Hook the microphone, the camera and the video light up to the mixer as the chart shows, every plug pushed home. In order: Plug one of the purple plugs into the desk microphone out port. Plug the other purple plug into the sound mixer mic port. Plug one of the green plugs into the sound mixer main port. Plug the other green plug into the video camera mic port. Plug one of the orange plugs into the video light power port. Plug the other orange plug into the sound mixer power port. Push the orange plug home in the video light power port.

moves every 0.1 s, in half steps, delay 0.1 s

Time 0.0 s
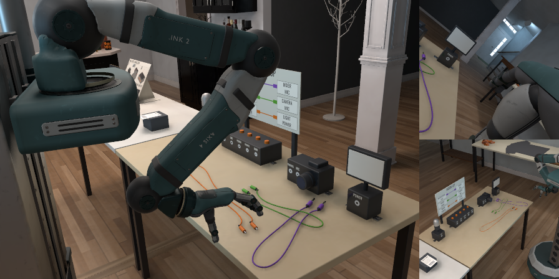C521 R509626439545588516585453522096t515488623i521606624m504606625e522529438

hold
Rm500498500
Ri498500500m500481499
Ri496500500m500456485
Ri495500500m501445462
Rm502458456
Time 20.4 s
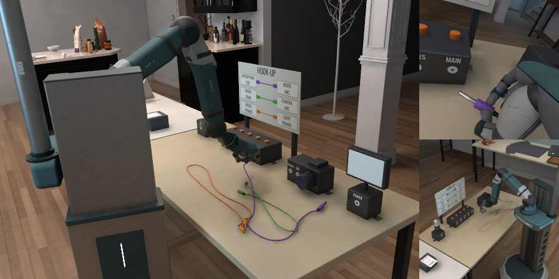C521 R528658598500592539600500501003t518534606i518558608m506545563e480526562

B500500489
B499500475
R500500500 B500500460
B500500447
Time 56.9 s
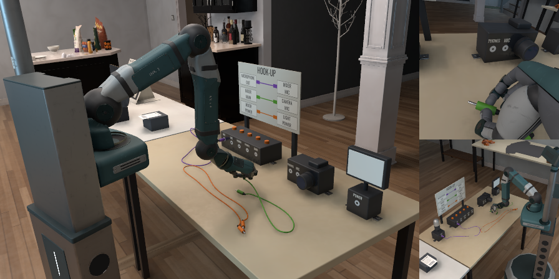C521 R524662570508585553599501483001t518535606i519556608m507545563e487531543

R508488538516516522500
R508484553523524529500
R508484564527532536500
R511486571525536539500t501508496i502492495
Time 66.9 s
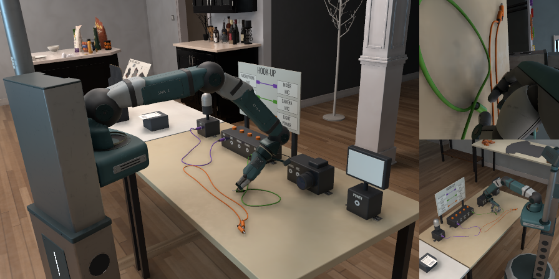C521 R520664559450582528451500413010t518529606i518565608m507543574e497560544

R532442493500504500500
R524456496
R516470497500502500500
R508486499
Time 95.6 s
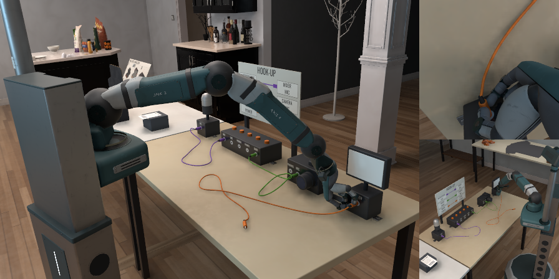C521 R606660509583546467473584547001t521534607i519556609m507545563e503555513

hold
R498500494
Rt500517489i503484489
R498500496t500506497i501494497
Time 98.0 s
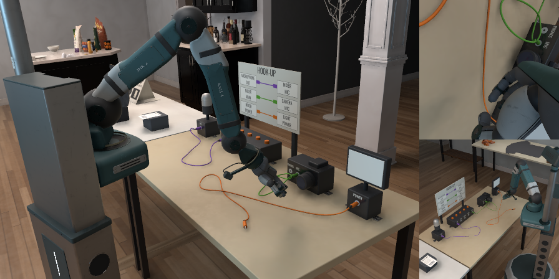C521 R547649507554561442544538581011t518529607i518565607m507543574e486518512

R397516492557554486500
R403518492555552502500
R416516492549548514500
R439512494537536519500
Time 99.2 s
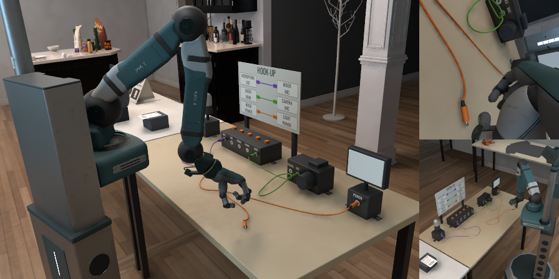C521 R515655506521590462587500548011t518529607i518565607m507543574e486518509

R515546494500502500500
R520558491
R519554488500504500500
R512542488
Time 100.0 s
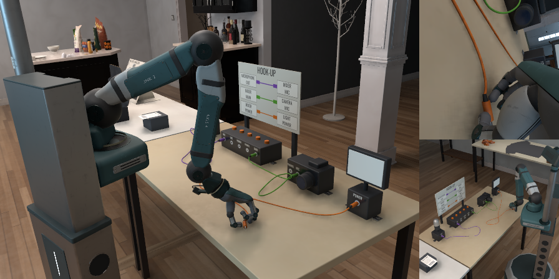C521 R520670502520590461589500546011t518529607i518565607m507543574e496533506

R500500500
hold
Rt500504500i500496501
hold
Rt500504500i500495500
Ri501495500
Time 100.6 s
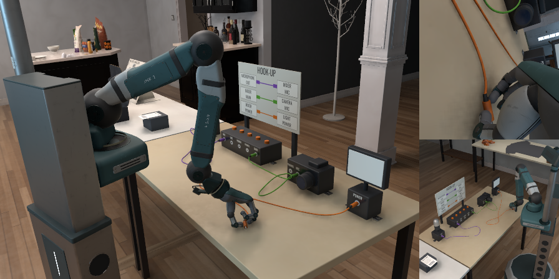C521 R520670502520590461589500546006t518532607i518562608m507543574e496533506

Rt500502500i501495500
Rt500502500i501495500
Rt500500499i500499499
Rt501503497i501497497m500500498
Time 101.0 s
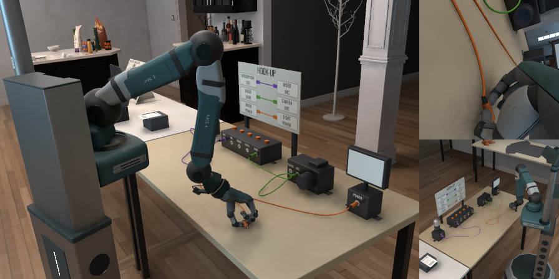C521 R520670502520590461589500546002t517533607i519558608m507543574e496533506

Rt501506495i501494496m500500497
Rt501505497i501495498m500500497
R500498500t501504499i500497500m500500497
R500490500t500502499m500500497
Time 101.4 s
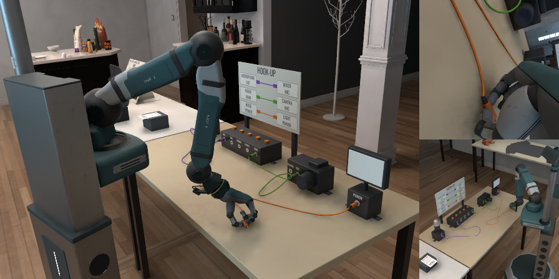C521 R520670502520590461589500546001t518534606i519557607m507544571e496534506

R500478500m500500497
R500462500t500504498i500496499m500500497
R500454500m500500497
R500466500
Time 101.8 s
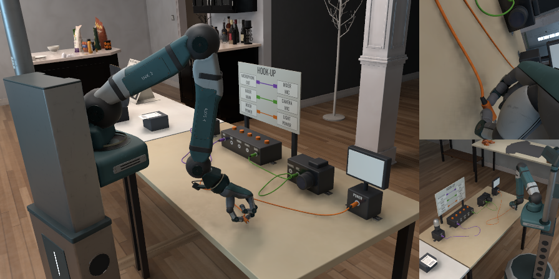C521 R520665502520590461589500546001t517534606i519557608m507544567e494529506

Rt501504498m500501497
hold
hold
R499494513498494501500
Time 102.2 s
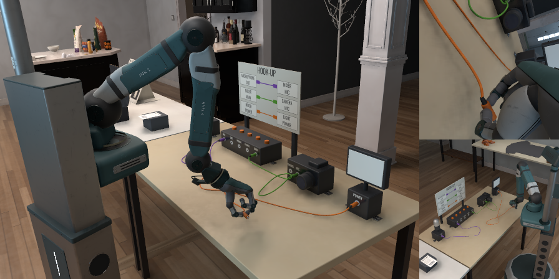C521 R520662502520590461589500546002t517534606i518557608m507545564e491524506

R498486531497486503500i501496498
R495476559493476505500t501505498m500500499
R493468581492468508500
R493462596491462508500
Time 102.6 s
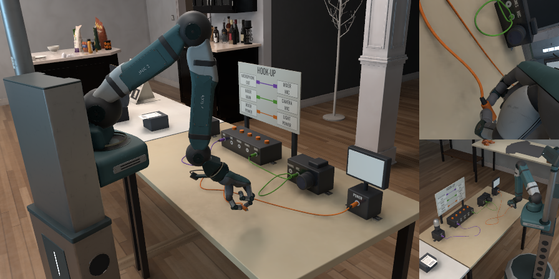C521 R519658511522589461582504556002t518534606i519556608m507545563e489521511

R493460605491458510500t501506497i501495497
R493460610489458509500t501507497i501494497
R492462612489458509500t501508496i501493497
R492466612489458509500t501509495i501492496
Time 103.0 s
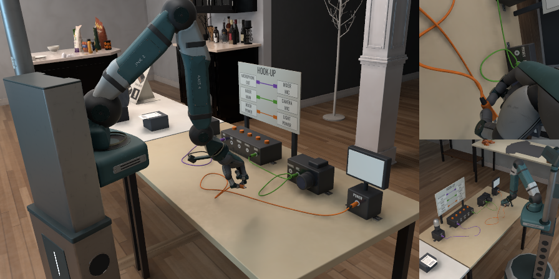C521 R518650532528588461561515578002t518534607i519556608m507545563e479511524

R492468614488458507500t502510495
R491470615488458507500i502491495
R489474616488458507500
R490478618489460505500t502511494
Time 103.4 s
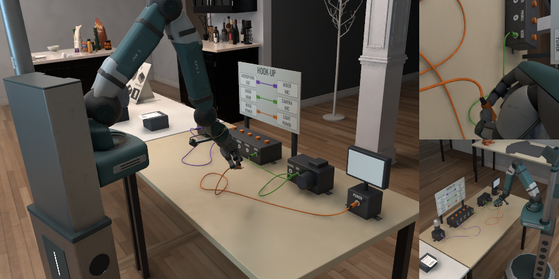C521 R517643554535586463534525591001t518534607i519556608m507545563e469505534

R490482618489460505500
R490488618487462506500
R488492618487462506500
R488496618489464505500
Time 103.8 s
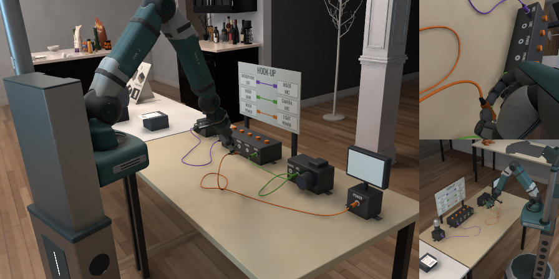C521 R516640578542584466506535594001t518534607i520556608m507545563e463505543

R490498618488464503500
R489504616488466503500
R489508616488468503500
R488512614488468503500
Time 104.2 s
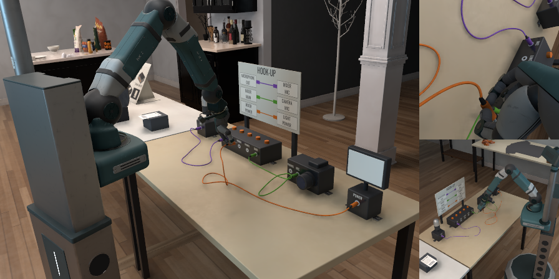C521 R514640602548582470481543588001t518534607i520556608m507545563e462511554

R488514614488468503500
R490516613490470502500
R491518611490472502500
R490520604490472502500
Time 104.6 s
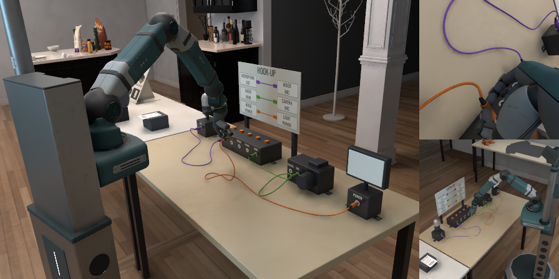C521 R513643626553581474461550578001t518534607i520556608m507545563e462522566

R491520595492476501500
R494514572494482501500
R496508547496488500500
R499504522
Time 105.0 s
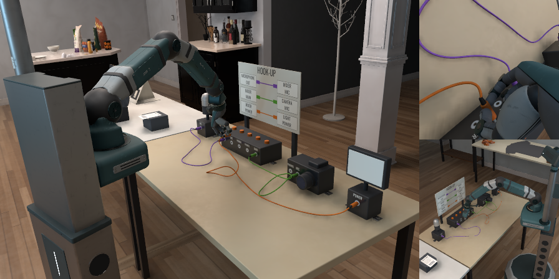C521 R512646644556580477449554567001t518534607i520556608m507545563e461537576

R499500507502498499500
R498500501t502510496
Rt502507497i500495497
Rt501506498i499496498
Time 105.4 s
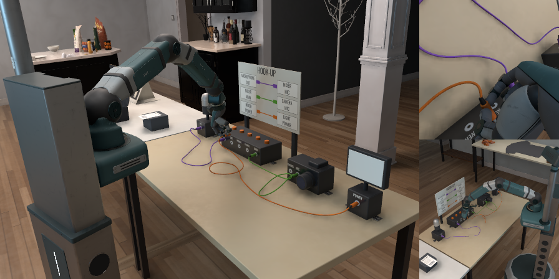C521 R512647646556580478448554566001t518534607i520556608m507545563e461539578

hold
hold
hold
hold
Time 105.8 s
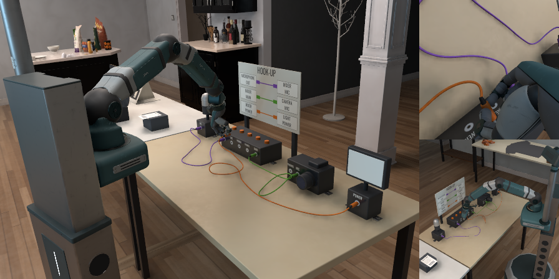C521 R512647646556580479448554566001t518534607i519556608m507545563e461539578

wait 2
R505510496498500501500
R509522490496500502500
R514538483494500502500
R519546479493500503500
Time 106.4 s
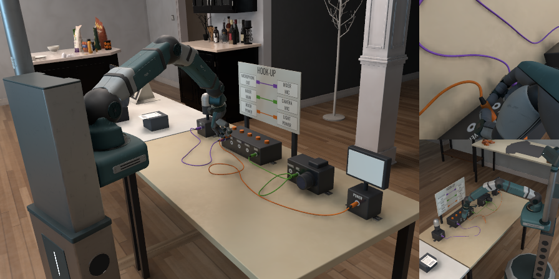C521 R512649645556580477448555565001t518534607i519556608m507545563e462541578

R521550478493500503500
R521544482493502503500
R520528491
R520512500498500501500
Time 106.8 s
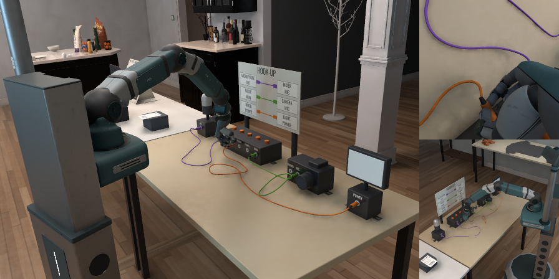C521 R516659640554580473447557563001t518534607i519556608m507545563e466549579

R516504506
R511502506
hold
Rt500506497i501495498
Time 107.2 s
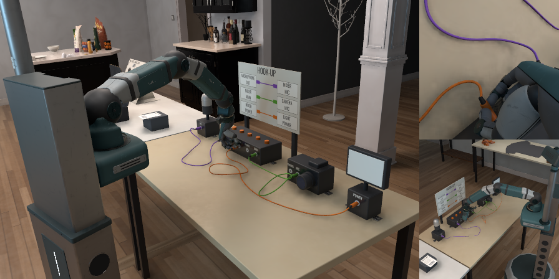C521 R520661641553580472447557562001t519534607i519556608m507545563e467554579

Rt500507496i501494497
Rt500508496i501493497
R503498501t501511494i502491495
R503498503498500501500t501517490i503485491m500500501
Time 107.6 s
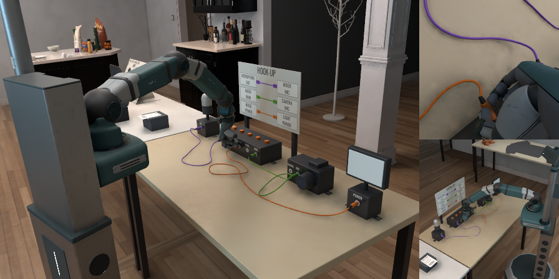C521 R520661641553580472447557562001t519535607i519556608m507545563e467554579

R504498505496502502500t502522485i504481486
R506498504496502502500
R506496504i504480486m500500499
R509496505498500501500
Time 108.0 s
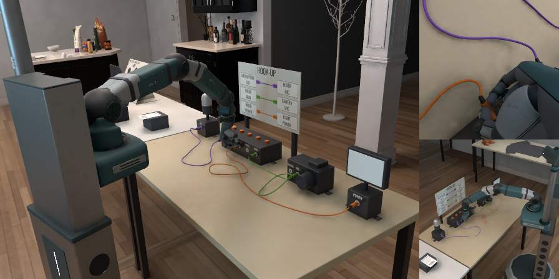C521 R520661641552580470446558561000t520535607i519556608m507545564e467556579

R509496507500500500500
R511496506
R516494506
R518496507
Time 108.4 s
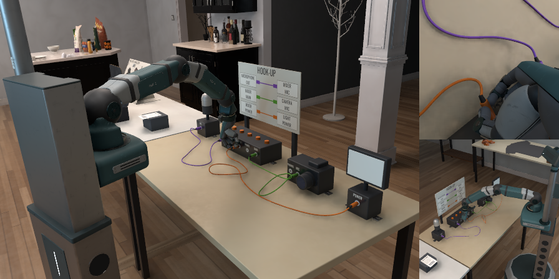C521 R521660642552580470446558561000t521536607i519556608m507545563e468558579

R519494509
R518494507
R516494506
hold
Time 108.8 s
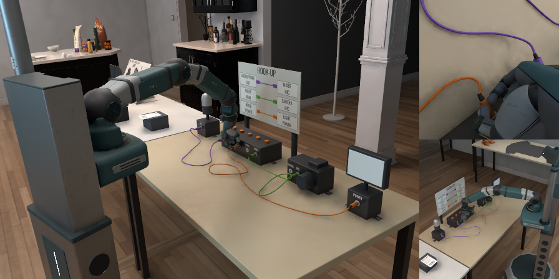C521 R522660642552580470446558561000t523536607i519557608m507545563e468561579

R514494507502502499500
hold
hold
R503496501
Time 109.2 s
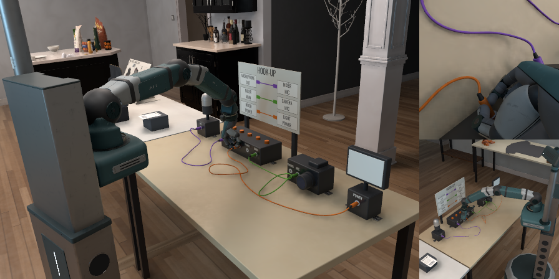C521 R522660643552580470446558561000t523536606i519557608m507545563e468561579

R494498496502500499500
R494500496
R495500498
R494498501500500500500
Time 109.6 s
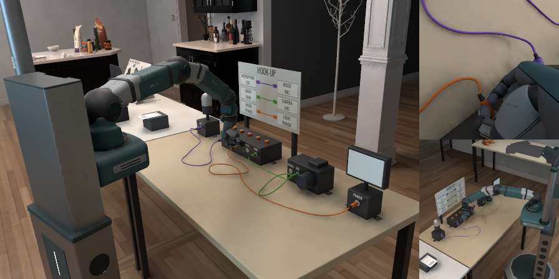C521 R522661642552580470446558561000t522537606i518557609m507545563e468559579

hold
R496498500t500516490i504484489
Rt499506497i501494497
R498498501t500499500i500501500
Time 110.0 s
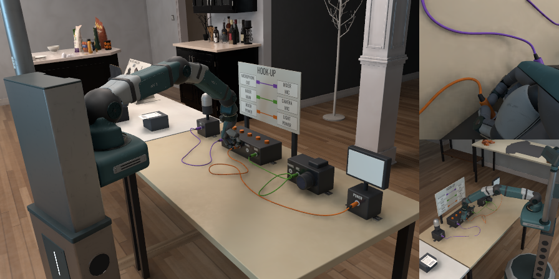C521 R522661642552580470446558561000t522536607i518557609m507545563e468559579

Rt500497500i499503500
Rt500495500i499505500
Rt498490501i499510499m500499505
R501498502t497492501i499508499m500498507
